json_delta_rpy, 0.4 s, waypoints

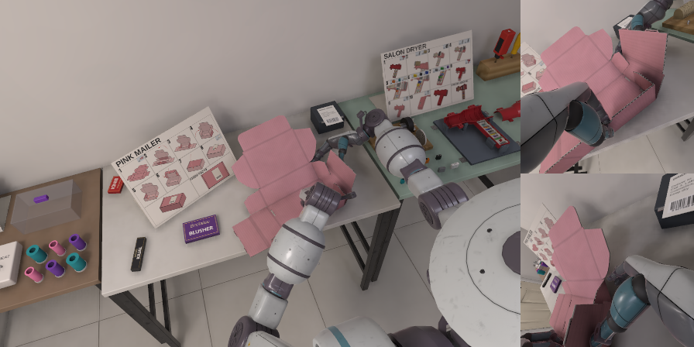R 831 -120 925, -56 77 -31, 79 39 -47, 115, tips 20 -10 153, 30 125 155, 6 125 155. L 633 16 915, -9 -1 -100, -99 -6 9, 0, tips 22 -48 153, 25 -65 153, 6 -63 153. Base. Camera -27 309 2029, 63 -12 -77, -31 -94 -11

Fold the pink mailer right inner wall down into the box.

{"right": {"position": {"x": 3.3, "y": 2.7, "z": -0.2}, "rotation": {"roll": -0.7, "pitch": -0.2, "yaw": 0.9}, "grip": 0.95, "thumb": {"thumb_x": 2.5, "thumb_y": 1.6, "thumb_z": 1.0}, "index": {"index_x": -0.1, "index_y": 0.0, "index_z": 0.0}, "middle": {"middle_x": 0.0, "middle_y": -0.6, "middle_z": 0.0}}, "left": {"position": {"x": -0.2, "y": 1.6, "z": -8.8}, "rotation": {"roll": 0.2, "pitch": 0.6, "yaw": 0.1}, "thumb": {"thumb_x": 3.9, "thumb_y": -30.8, "thumb_z": -13.6}, "index": {"index_x": 3.4, "index_y": 18.5, "index_z": -8.3}, "middle": {"middle_x": 0.5, "middle_y": 8.4, "middle_z": -4.3}}, "base": {"forward": 0.1, "left": 0.1, "turn_left": 0.0}}
